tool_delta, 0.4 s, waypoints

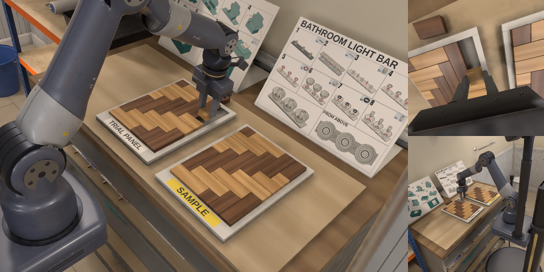R 65 665 899, -5 100 6, 68 8 -73, 34. Base. Camera 741, 5 65 76, 100 -8 0

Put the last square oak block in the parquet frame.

R499499503500500500467 B500500500
